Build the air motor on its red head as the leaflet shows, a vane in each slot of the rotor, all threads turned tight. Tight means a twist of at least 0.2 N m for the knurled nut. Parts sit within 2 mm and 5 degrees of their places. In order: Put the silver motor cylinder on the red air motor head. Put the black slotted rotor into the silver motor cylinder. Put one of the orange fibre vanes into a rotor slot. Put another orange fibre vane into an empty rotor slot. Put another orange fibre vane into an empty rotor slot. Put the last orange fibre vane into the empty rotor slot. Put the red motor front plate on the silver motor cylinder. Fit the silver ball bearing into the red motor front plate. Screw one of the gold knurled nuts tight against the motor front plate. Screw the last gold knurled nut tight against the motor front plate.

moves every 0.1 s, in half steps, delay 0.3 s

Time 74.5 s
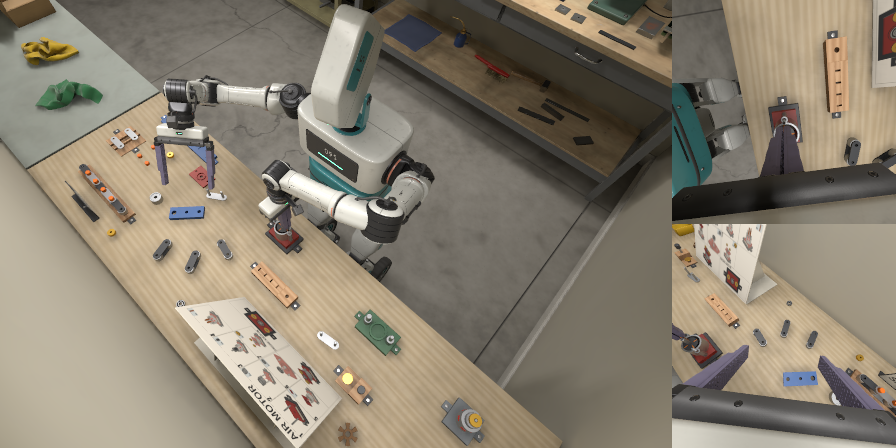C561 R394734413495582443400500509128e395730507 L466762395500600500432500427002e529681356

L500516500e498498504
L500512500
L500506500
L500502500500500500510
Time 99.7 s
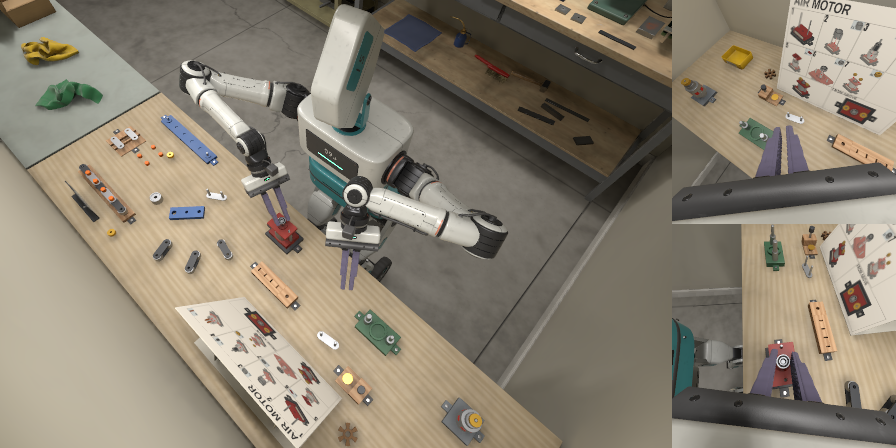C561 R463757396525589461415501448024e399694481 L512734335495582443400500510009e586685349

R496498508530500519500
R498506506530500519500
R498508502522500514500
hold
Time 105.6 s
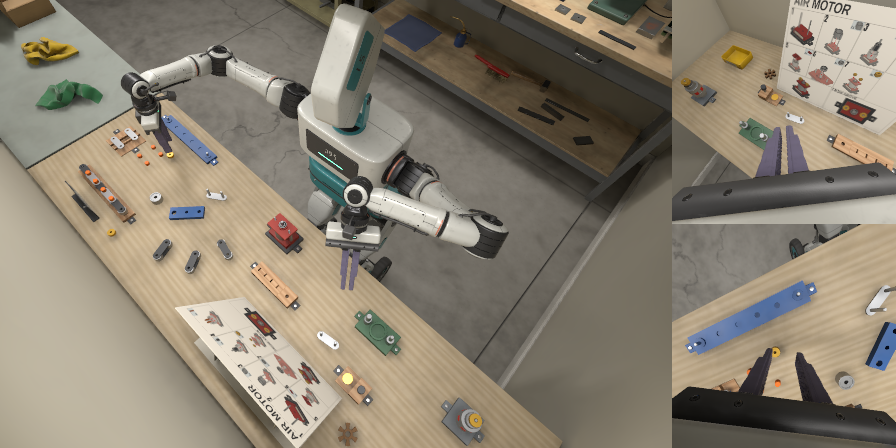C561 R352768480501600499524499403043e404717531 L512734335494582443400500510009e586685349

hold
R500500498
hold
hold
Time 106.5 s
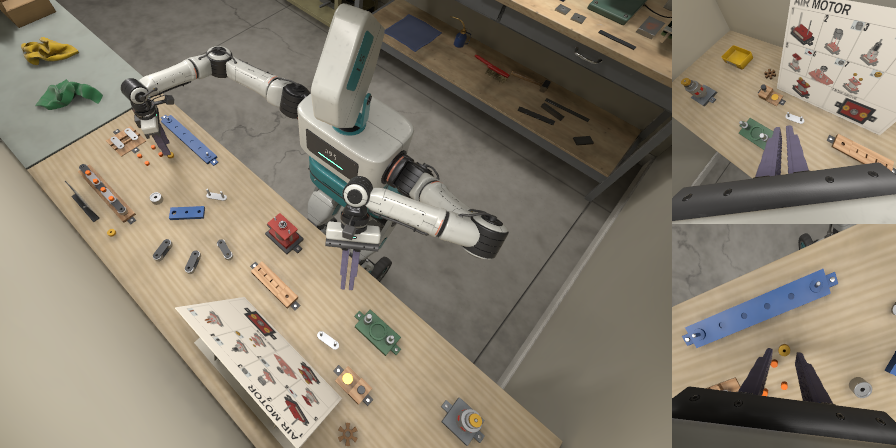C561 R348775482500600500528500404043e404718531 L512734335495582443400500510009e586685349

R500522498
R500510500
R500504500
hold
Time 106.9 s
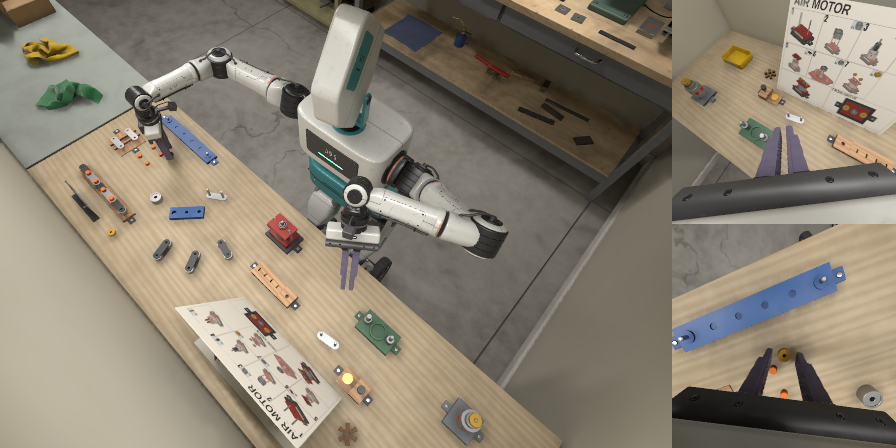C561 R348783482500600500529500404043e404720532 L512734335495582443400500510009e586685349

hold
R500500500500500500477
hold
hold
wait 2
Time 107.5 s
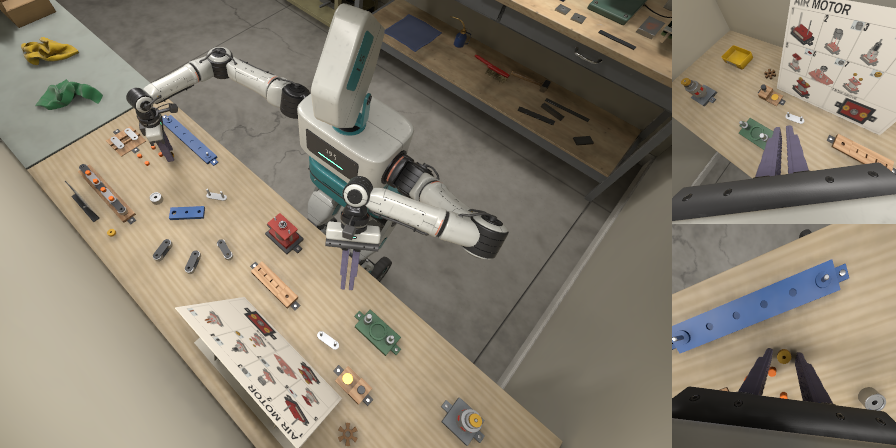C561 R348785482500600500529500404043e404720532 L512734335495582443400500510009e586685349

hold
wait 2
R500476500
R502450498
R510428494500498500500
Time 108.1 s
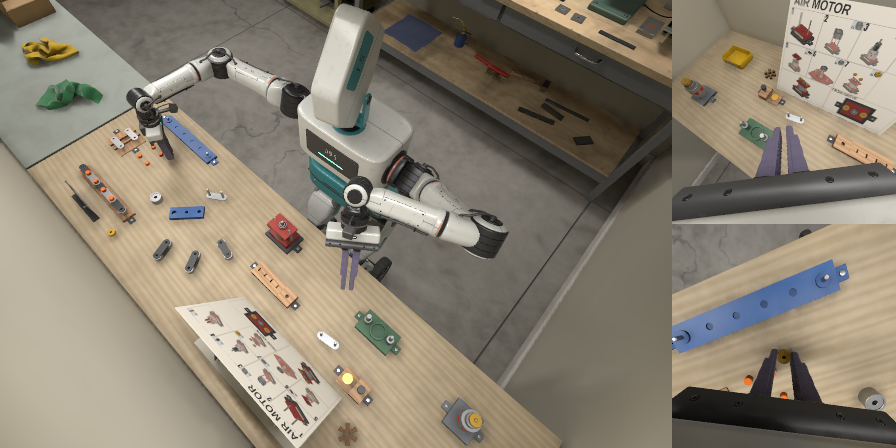C561 R348785482500600500529500404025e404720532 L512734335495582443400500510009e586685349

R520418486500494500500e498482494
R547436465502484500500
R573464445502474500500
R585482440500470500500
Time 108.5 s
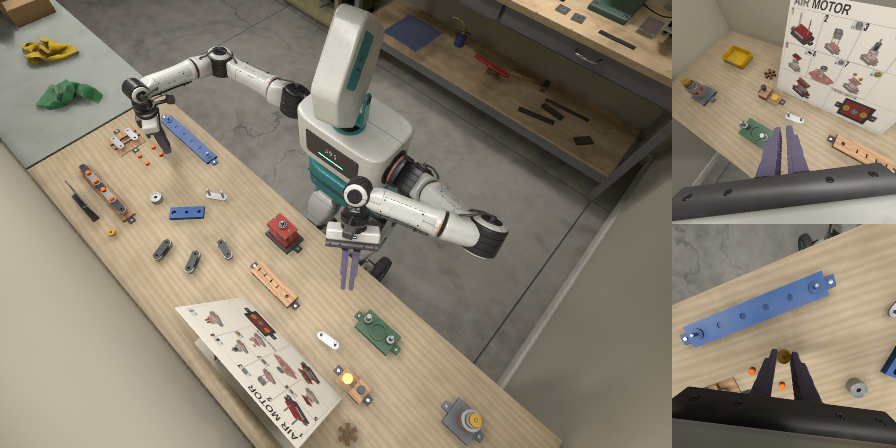C561 R350772481500600499530499405025e404719532 L512734335495582443400500510009e586685349

R587488438498470498500
R587490438500470498500
R587490436500470498500e490484478
R587488434500470498500e489474474
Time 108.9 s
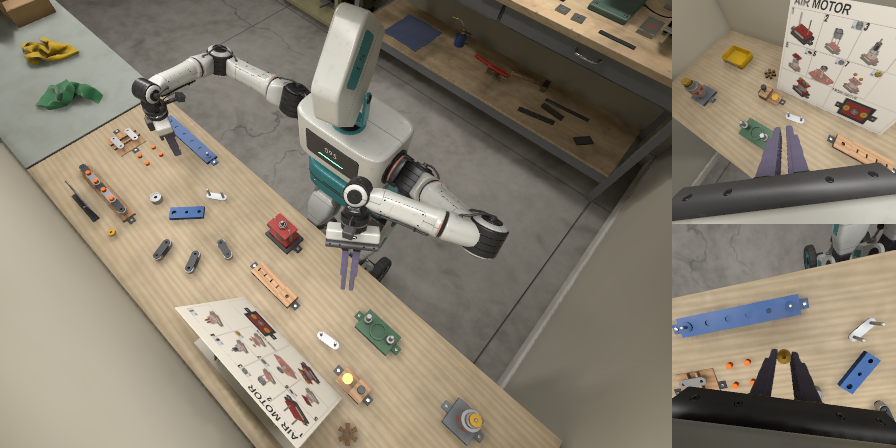C561 R366764469499600500548501412025e404717532 L512734335495582443400500510009e586684349

R587488436498470498500
R589488436498470496500
R589490436500470496500
R587490436500470498500
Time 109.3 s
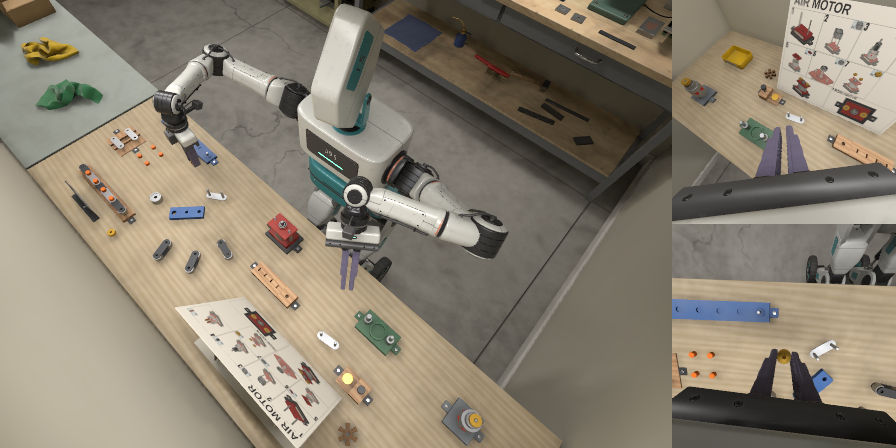C561 R385762455498600500567501426025e402713527 L512734335495582443400500510009e586685349

R587488436498468498500
R587488436498470498500e489462432
R587488436500470498500e493456424
R585488436500470498500
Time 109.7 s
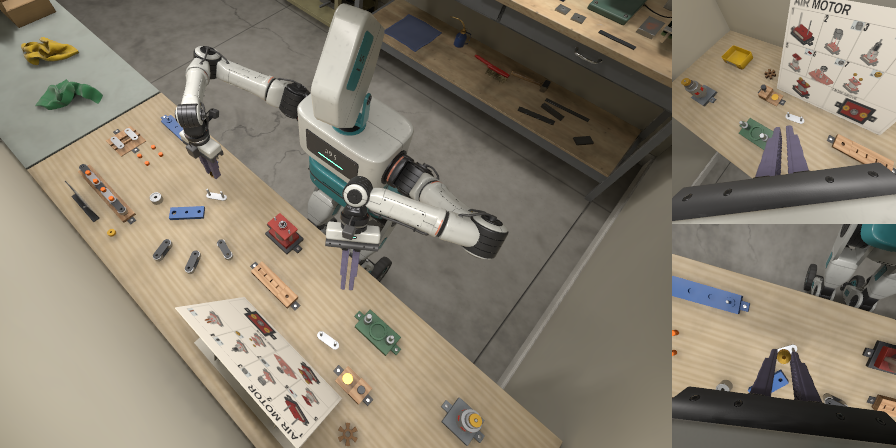C561 R404759441499600500582501443025e398707516 L512734335495582443400500510009e586685349

R585488436498470500500
R587488438498470498500
R587486438500470498500e516468406
R585488436500470498500e526466404
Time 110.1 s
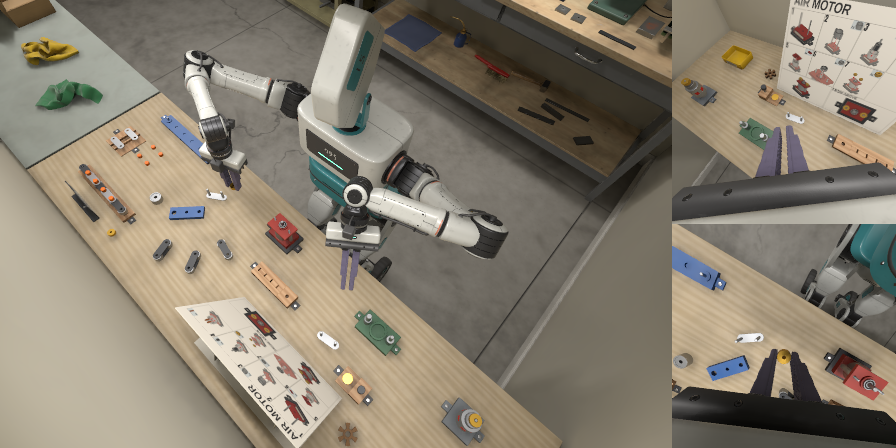C561 R423756427499600500593501464025e397698499 L512734335495582443400500510009e586685349

R583490436498470500500
R579494440498472500500
R571504449498476498500
R547522467498484498500
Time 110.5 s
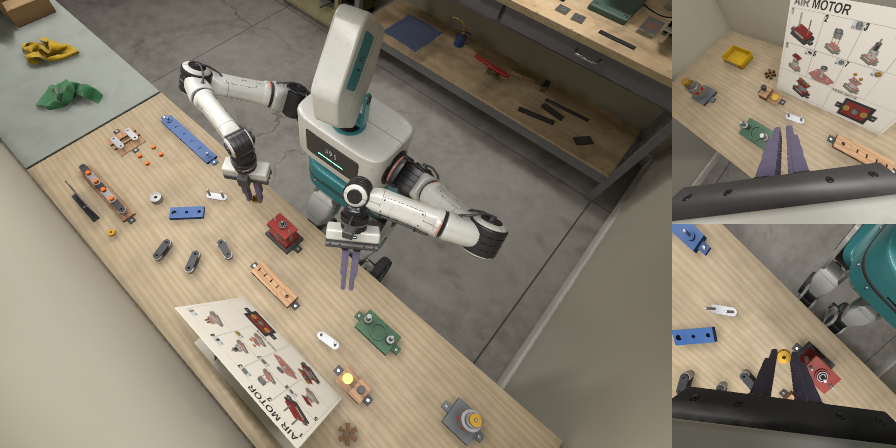C561 R443754413499600501599501487025e400691477 L512734335495582443400500510009e586685349

R520534484e506508478
R504526496500498500500
hold
hold
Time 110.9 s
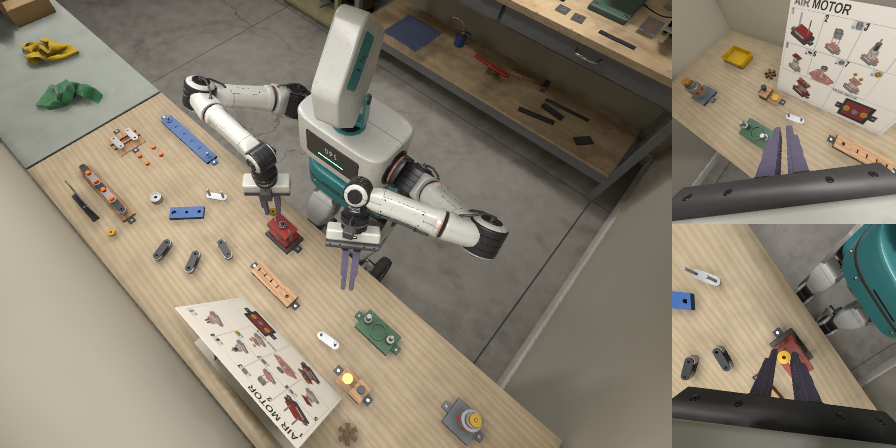C561 R456757403500600500600500502025e406690461 L512734335495582443400500510009e586685349

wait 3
R498502500
R498506502
R498508502
R498508500
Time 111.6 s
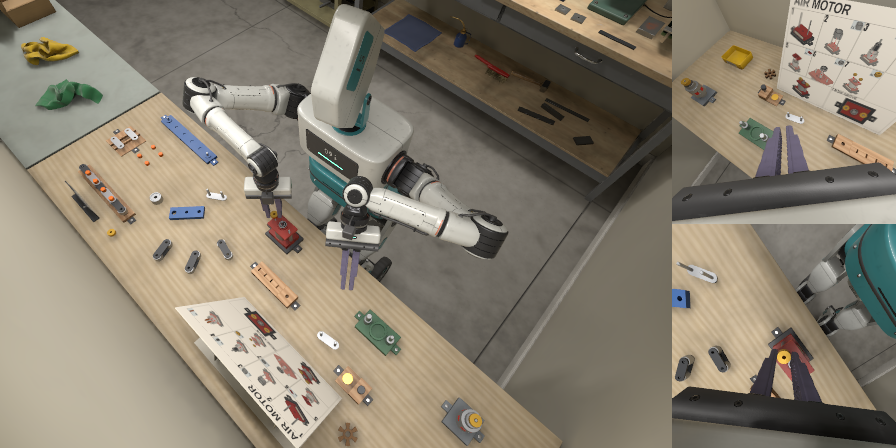C561 R456759403500600500600500503025e407690460 L512734335495582443400500510009e586685349

R500510500
R502510500
R502514500
R502518500
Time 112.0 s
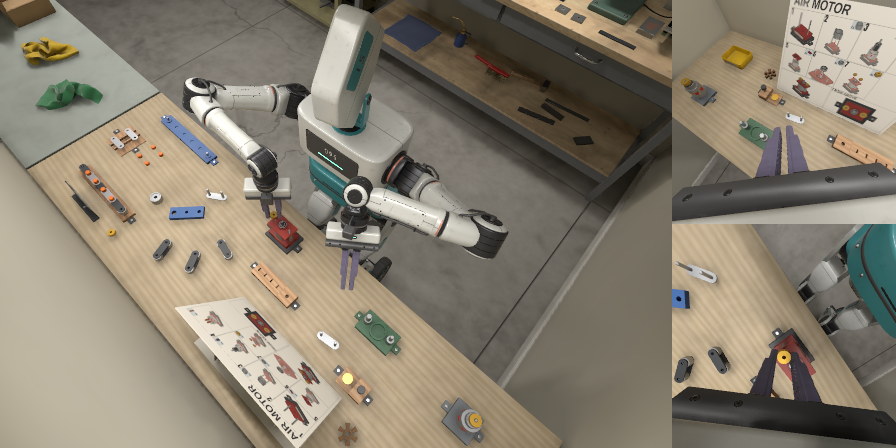C561 R456760403500600500600500503025e406691460 L512734335495582443400500510009e586685349

R502518500
R498514500
hold
hold
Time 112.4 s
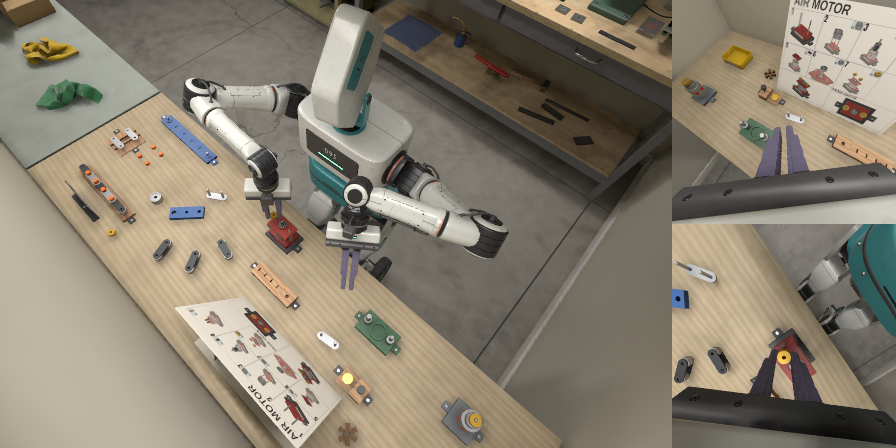C561 R456761403500600500600500503025e406692460 L512734335495582443400500510009e586685349

hold
R498500502500546500500
R498500502500590500500e506476508
R498500502500604500500
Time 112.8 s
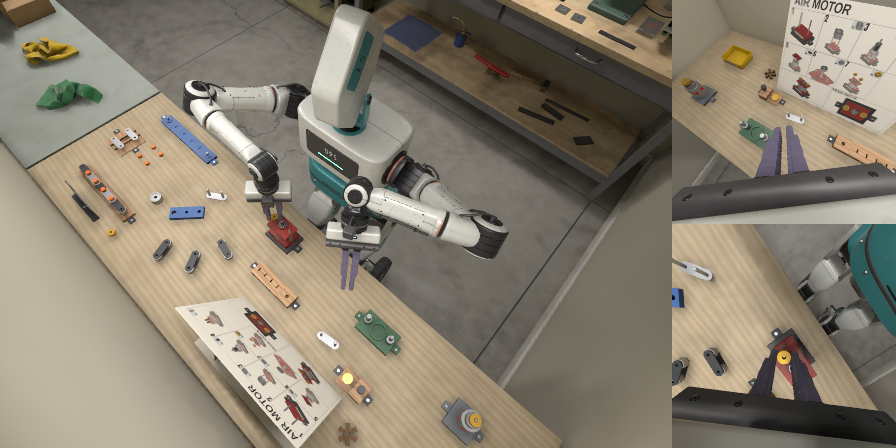C561 R456763403500600500600500503025e406693459 L512734335495582443400500510009e586685349

R496500502500606500500
R496500502500606500500e514472508
R496500502500606500500
R496500502502606500500
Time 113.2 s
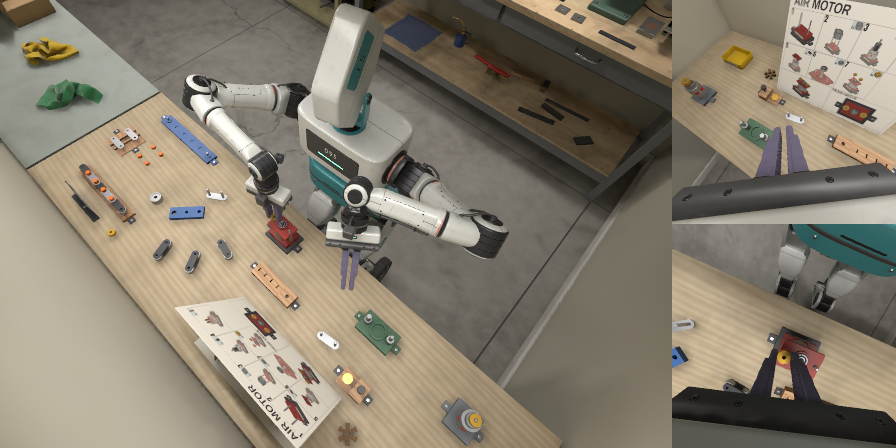C561 R456763403500600499582500443025e407689460 L512734335495582443400500510009e586685349

R496500502502606500500e516468506
R496500502500608502500
R496500502500608502500
R496500502502606500500e522466506
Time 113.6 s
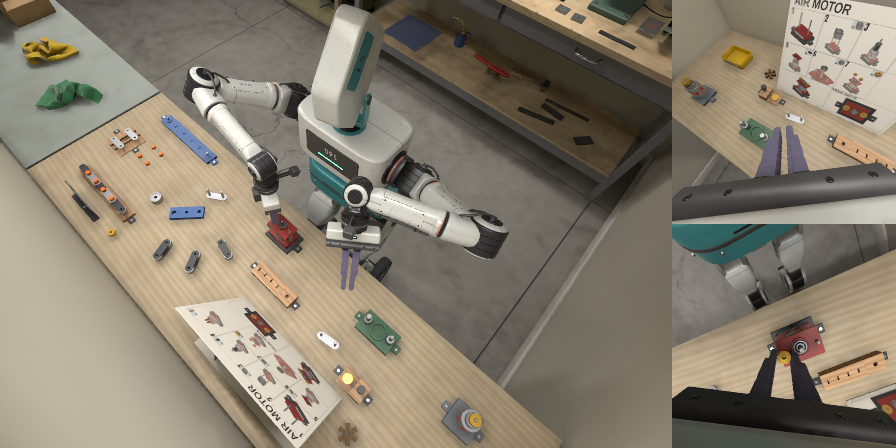C561 R456763403501600500517500401025e409684462 L512734335495582443400500510009e586685349

R496500502502606500500
R496500502500606502500
R496500502500606502500e530464507
R496500502502606502500
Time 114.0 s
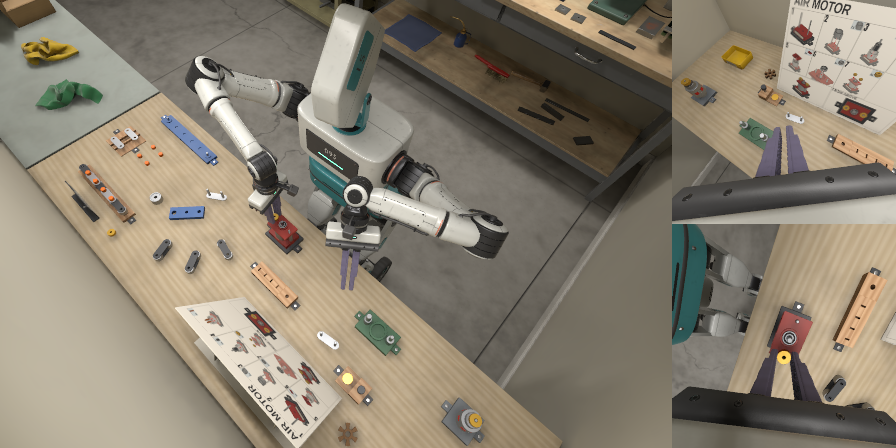C561 R456763403501600500440500420025e414677463 L512734335495582443400500510009e586685349

R496500502502606502500
R498500502502606502500e540464505
R498500502500608502500
R498500502500608500500
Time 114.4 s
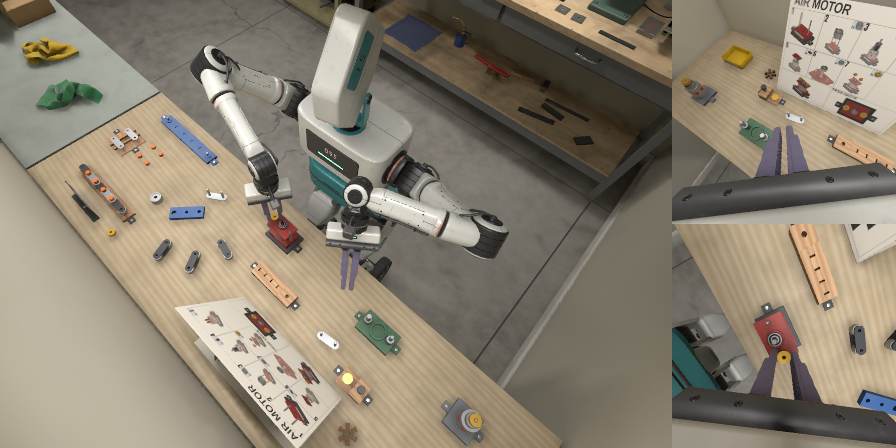C561 R456763403501600500401501488025e419670464 L512734335495582443400500510009e586685349

R496500502502606500500
R498500502502606500500e518486498
R498500502502606502500e506494500
R498500502502606502500e504498500
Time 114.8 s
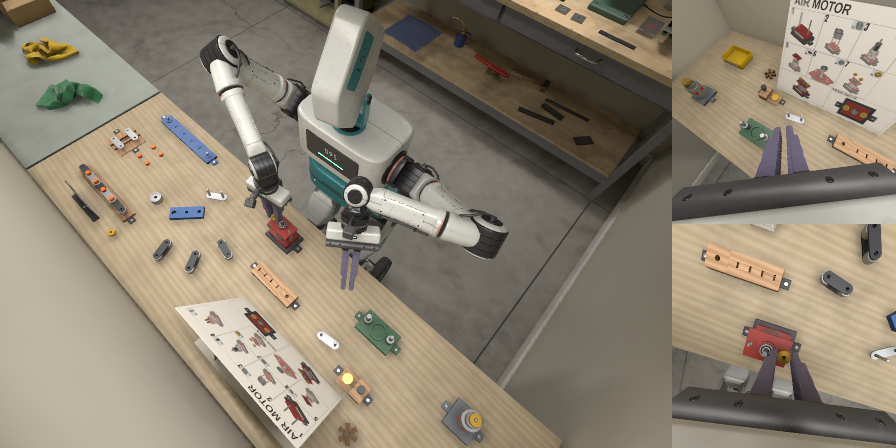C561 R456763403501600499423501563025e428663465 L512734335495582443400500510009e586685349

R498500502502606502500e504498500
R496500502502606500500e504498500
R496500502502598500510e514490500
R496500502502562502505
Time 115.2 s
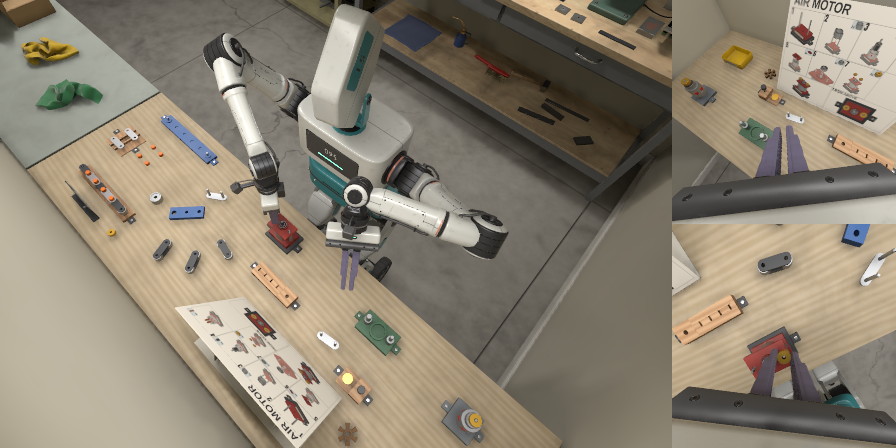C561 R456763403500600499492501600025e430661465 L512734335495582443400500510009e586685349

R498500502502522502500
hold
hold
hold
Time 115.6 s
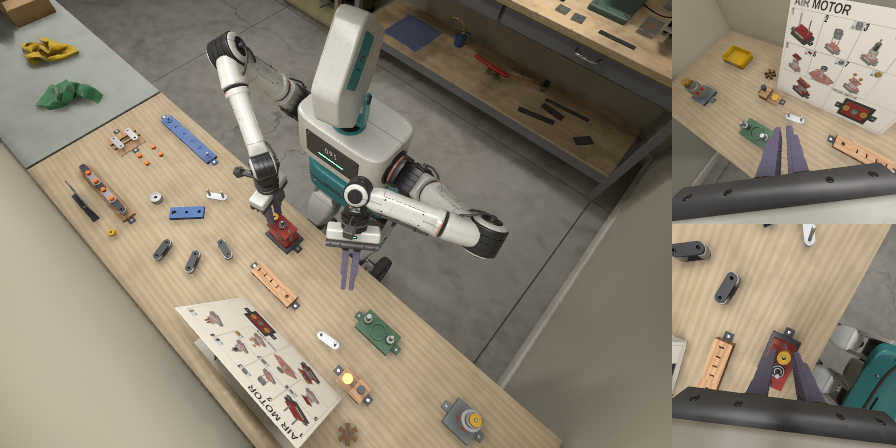C561 R456763404500600500547500588035e433659465 L512734335495582443400500510009e586685349

R500500500500492500500
R498498500500454500500
R498498502500414500500
R498500500500398500500
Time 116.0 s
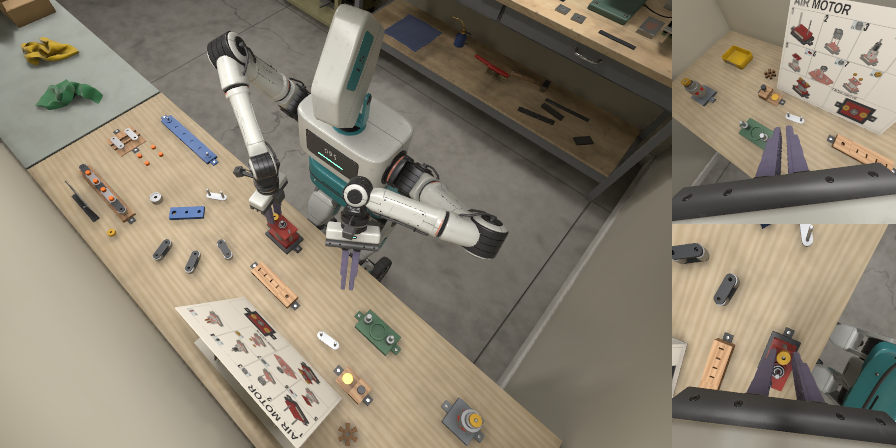C561 R456763404500600500547500588030e433659465 L512734335495582443400500510009e586685349

R500500500500394500500
R500500500500394500500
R500500500500394500500
R500502500500394500500
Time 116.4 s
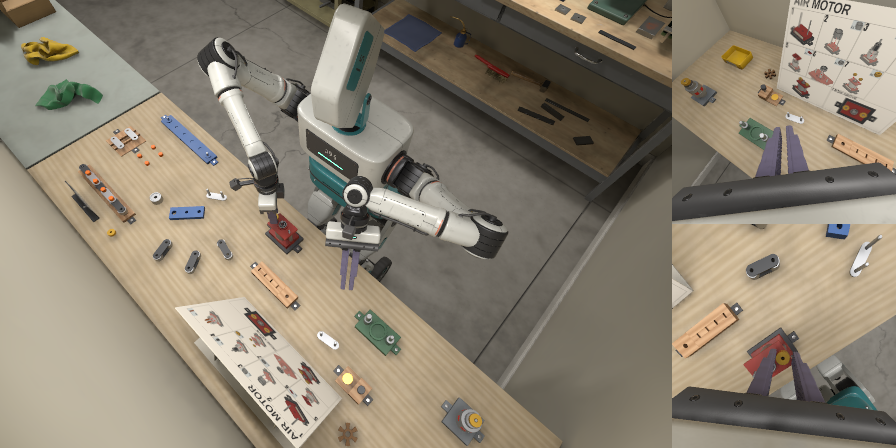C561 R456763404500600500485500599030e426664465 L512734335495582443400500510009e586685349

R500502502500394500500e472530497
R500500502500394500500
R500500502500392500500
R500500502500392500500e478530496
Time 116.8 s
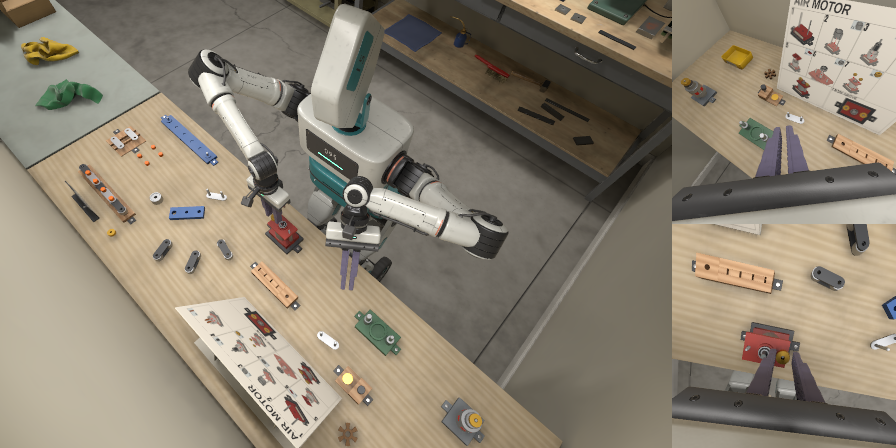C561 R456763403500600500417500556030e417672464 L512734335495582443400500510009e586685349

R500500500500394500500
R500500500500394500500
R500502498500394500500e484528494
R500500500500394500500
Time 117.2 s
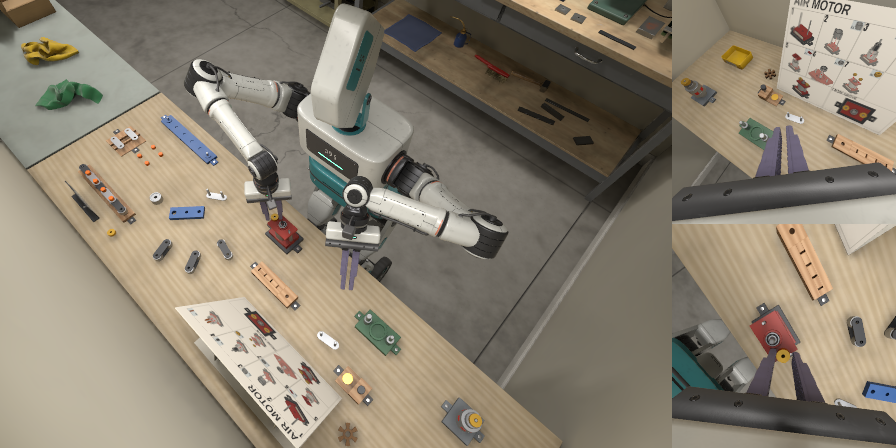C561 R455763404500600500403500477030e412679463 L512734335495582443400500510009e586685349

R500500500500394500500
R500500500500394500500e490524494
R500500500502392500500
R500500500500392500500
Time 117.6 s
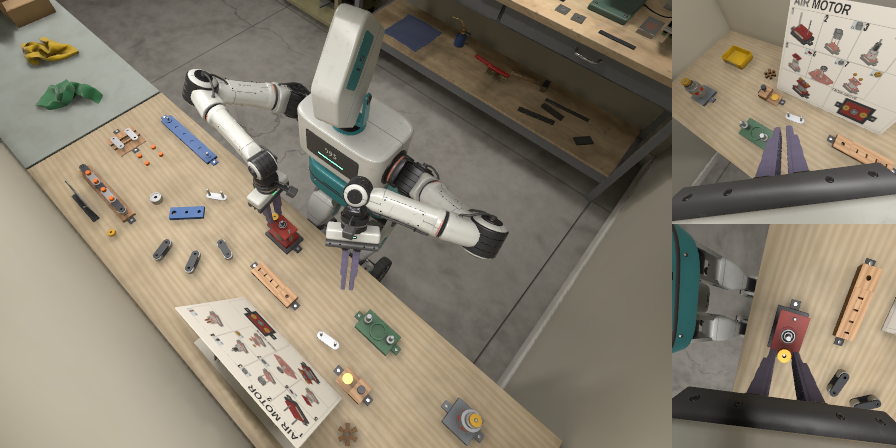C561 R455763404500600499450499413030e408686462 L512734335495582443400500510009e586685349

R500502500500394500500e492524494
R500500500500394500500
R502500502500394500500
R502500502500394500500e496520494
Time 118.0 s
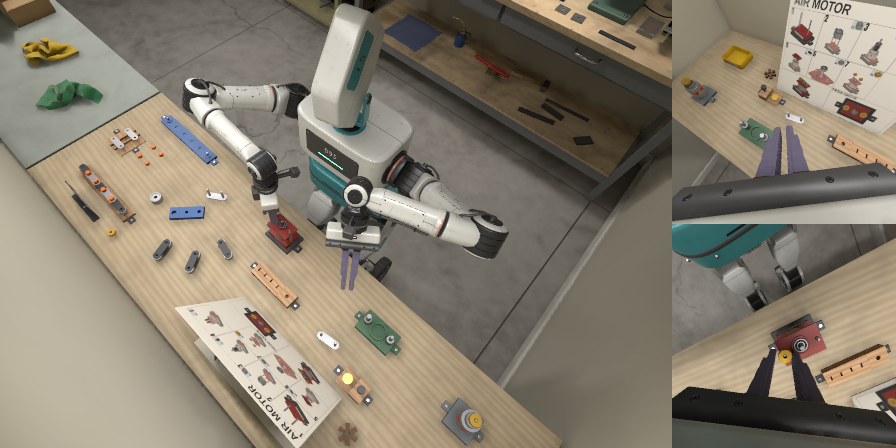C561 R455763404500600499530499405030e406692460 L512734335495582443400500510009e586685349

R500500500500392502500
R500500500500392502500
R500500500500402500500e498516494
R500500500500440500500
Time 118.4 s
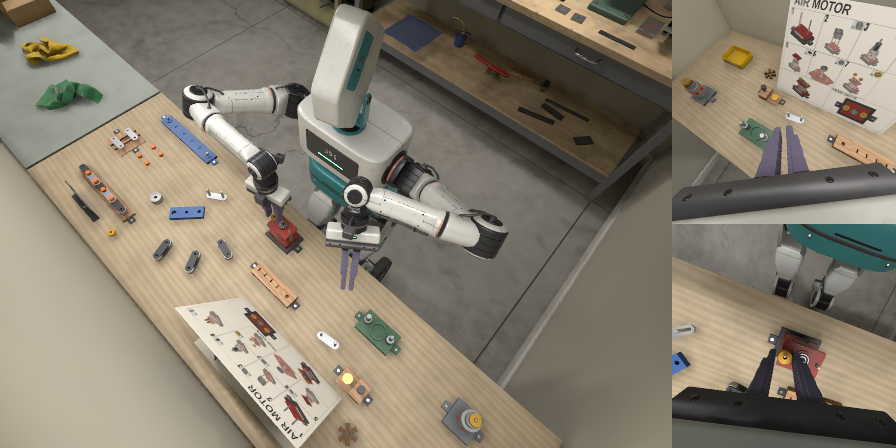C561 R456763404500600499590499457030e404697459 L512734335495582443400500510009e586685349

R500500500500480500500
hold
R500500500500500500500
hold
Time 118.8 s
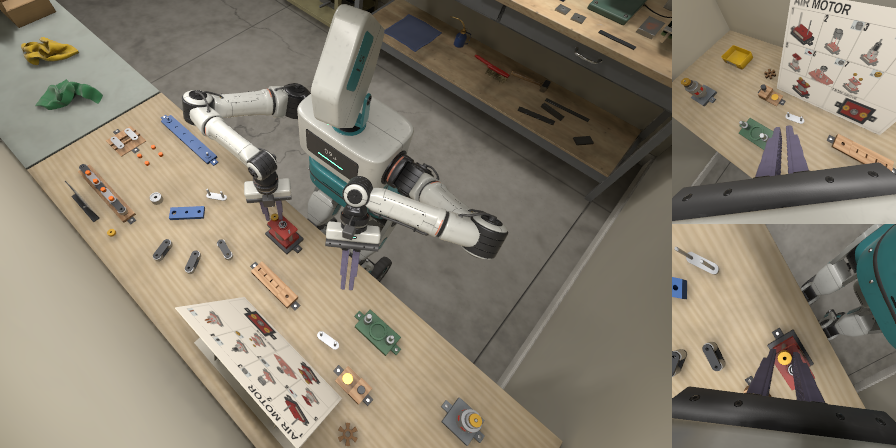C561 R456763404500600500599500513030e403700458 L512734335495582443400500510009e586685349

R500500500500500500490
hold
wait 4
R498500500500508502500
R498500500500546502500
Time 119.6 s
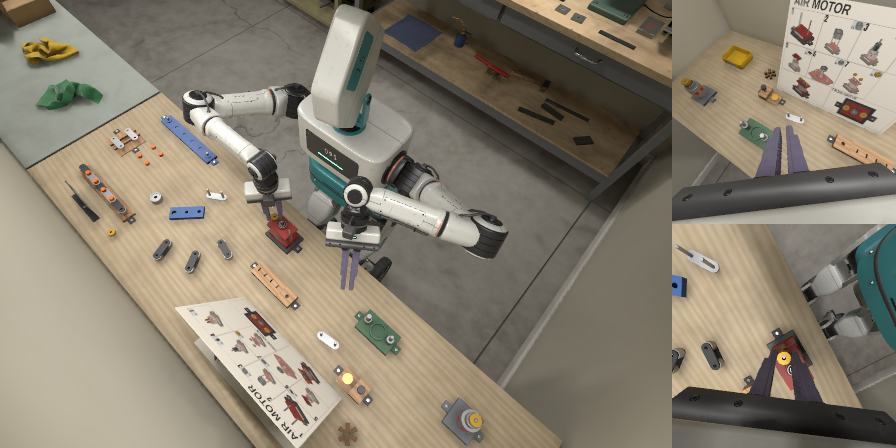C561 R456763404501600500599499513025e403700458 L512734335495582443400500510009e586685349

R498500500500586502500
R496500500500604500500e508474504
R496500500500608500500
R496500500502608502500
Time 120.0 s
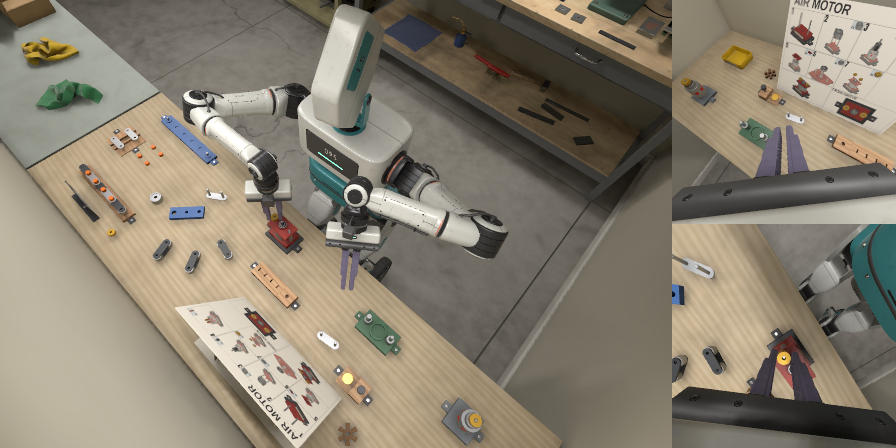C561 R456763404500600500600500498025e404700458 L512734335495582443400500510009e586685349

R496500500502608500500
R496500500500608500500e508474508
R494500500500608502500
R494500502500608502500
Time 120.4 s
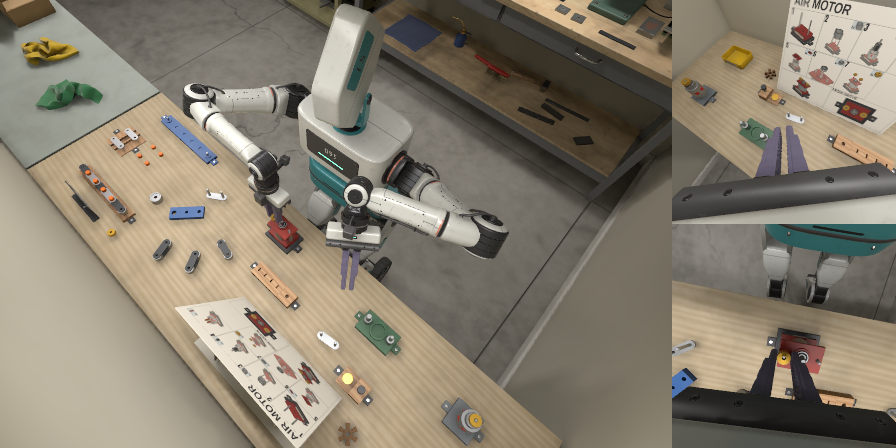C561 R456763404500600500568500427025e405695459 L512734335495582443400500510009e586685349

R494500502502608502500e512472506
R494500502502608502500
R494500502502608502500
R494500504502608502500e516468506
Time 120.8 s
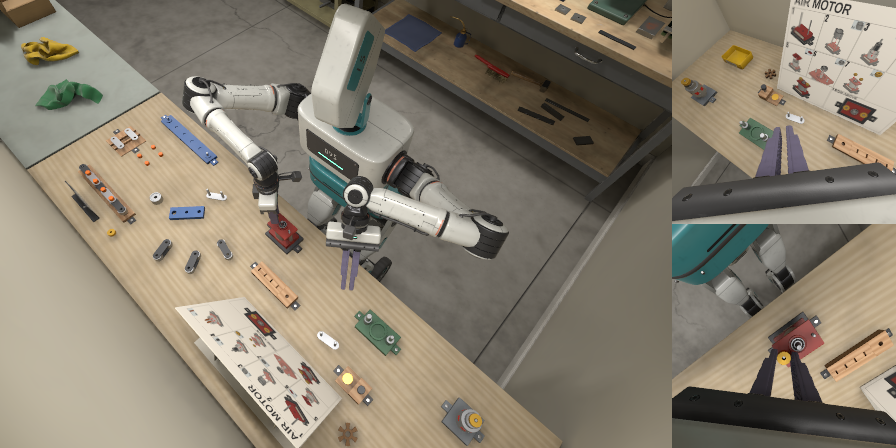C561 R456763403501600499493499400025e406690460 L512734335495582443400500510009e586685349

R494500504502608502500
R496500504502608502500
R496500504502608500500e520466506
R496500504502608500500
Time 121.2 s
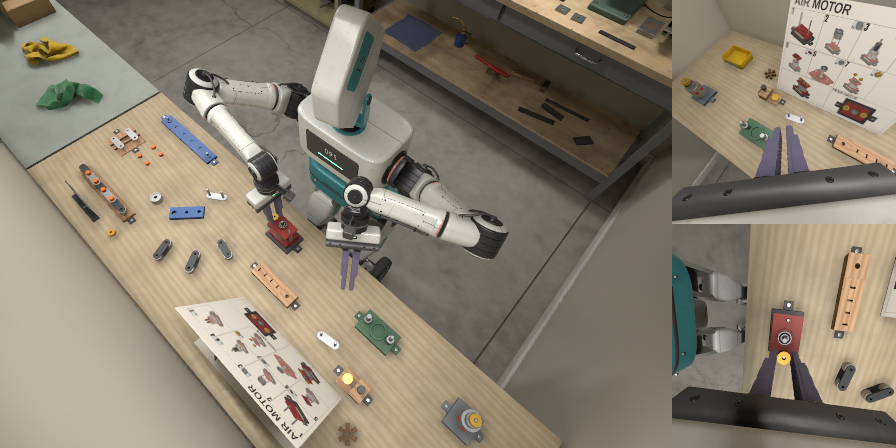C561 R456763403501600499422500437025e409684462 L512734335495582443400500510009e586685349

R496500506502608502500
R498500506502608502500
R498500504502608500500e530464505
R498500504502608500500
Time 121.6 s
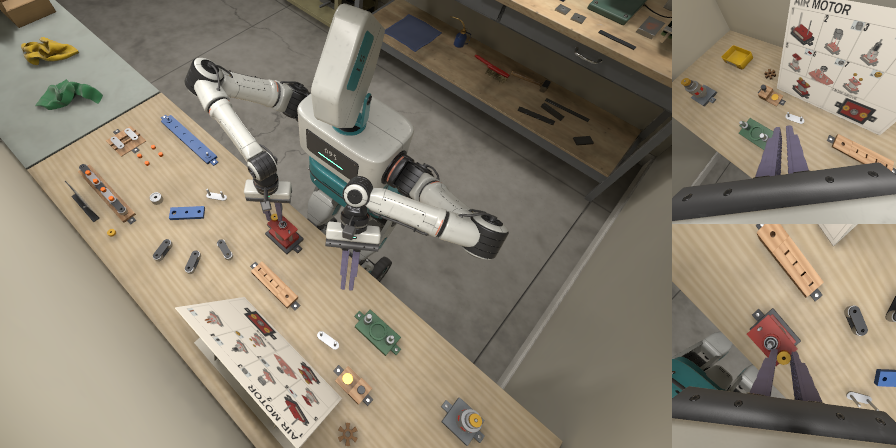C561 R456763403501600499401501515025e413677463 L512734335495582443400500510009e586685349

R498500504502606500500
R500500504502606500500
R500500504502608500500e546462503
R500500502502608500500
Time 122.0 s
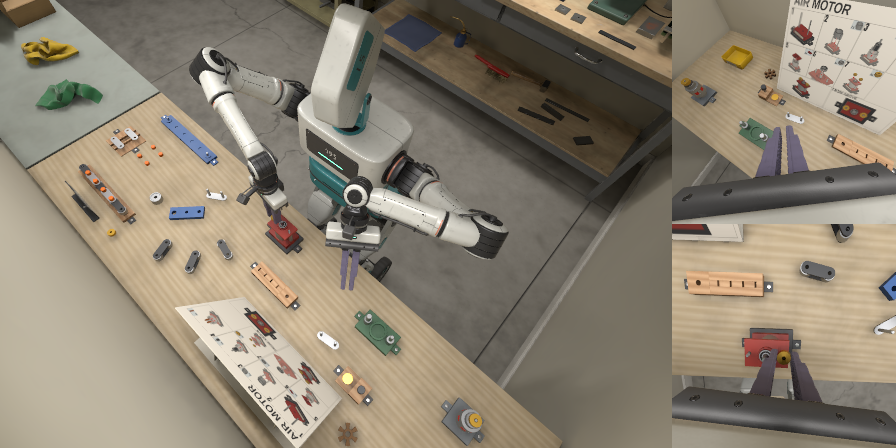C561 R456763403501600499444501583025e419670464 L512734335495582443400500510009e586685349

R500500502502600502510
R500500502502560502505
R498500502502520500500
R498500500
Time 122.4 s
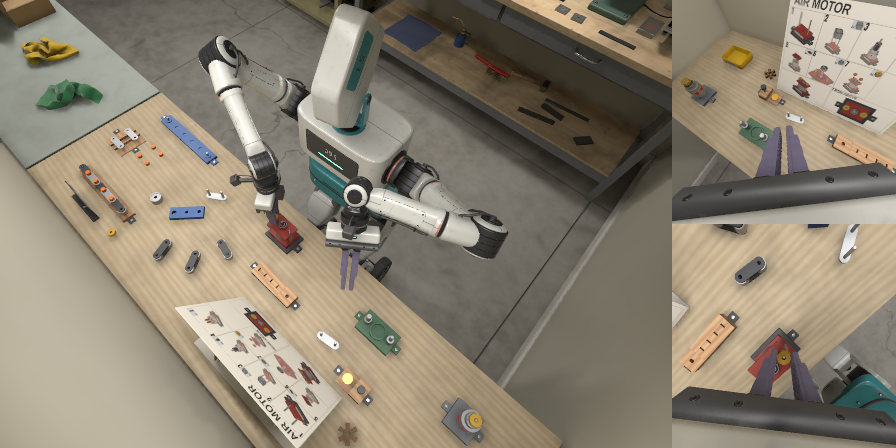C561 R456763403501600499522501597025e428662465 L512734335495582443400500510009e586685349

hold
hold
R500500500500492500500
R500500500500454500500
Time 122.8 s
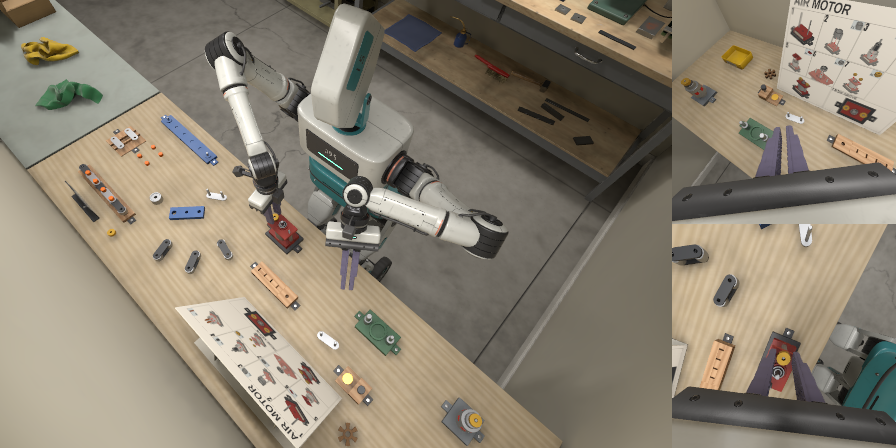C561 R455763404500600500548500588030e432660465 L512734335495582443400500510009e586685349

R500500500500414500500
R500500500500396500500
R500500500500394500500
R500500500500394500500
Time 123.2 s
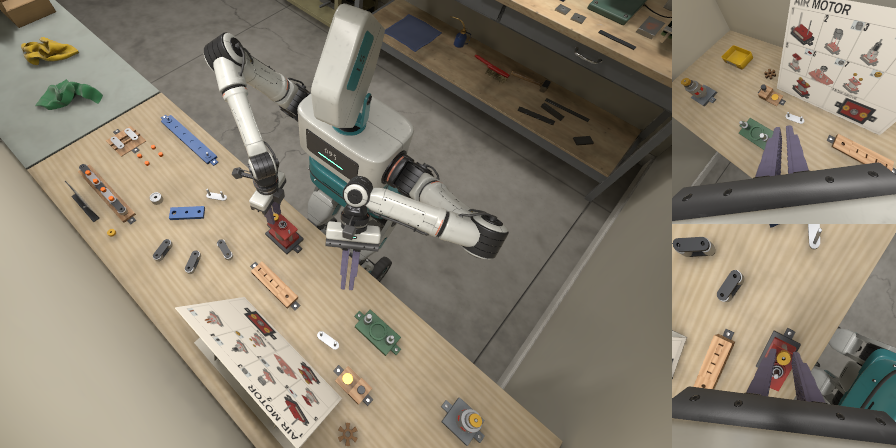C561 R456763404500600500534500594030e430661465 L512734335495582443400500510009e586685349

R498500500500394500500
R500500500500394500500e472530497
R500500500500394500500
R500502502500392500500
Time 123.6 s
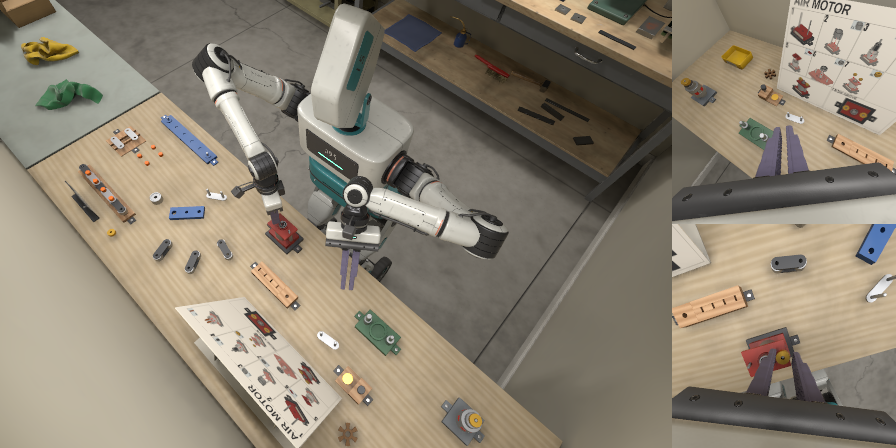C561 R456763404500600500455500590030e420669464 L512734335495582443400500510009e586685349

R500502502500392500500e476530498
R500500500500394500500
R500500500500394500500
R500500500500394500500e482528496
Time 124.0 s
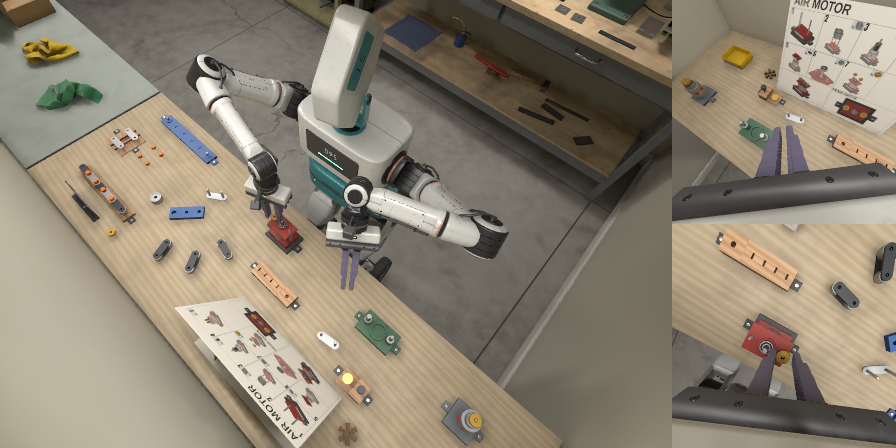C561 R456763404500600500404500528030e414677463 L512734335495582443400500510009e586685349

R500500500500394500500
R500500500500394500500
R500500500500394500500e488524496
R500500500500392500500
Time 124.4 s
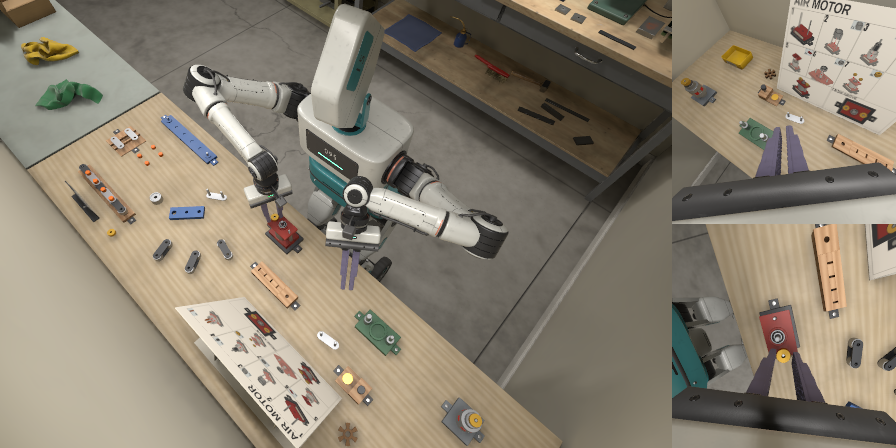C561 R455763404500600500414500449030e410683462 L512734335495582443400500510009e586685349

R502500500500392500500
R500502500502394500500e492524492
R500500500502394500500
R502500500500394500500
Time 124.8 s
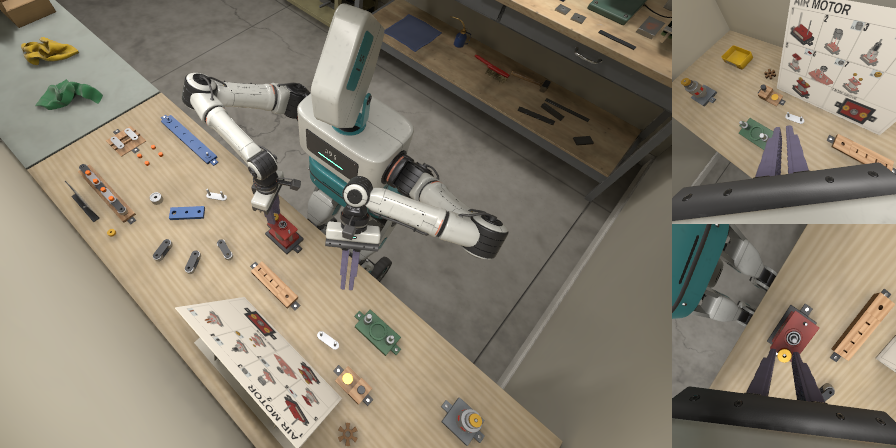C561 R455763404500600499479499402030e407689461 L512734335495582443400500510009e586685349

R500500500500394500500e494520496
R498500500500392500500
R500500500500392500500
R500500500500394500500e496518494
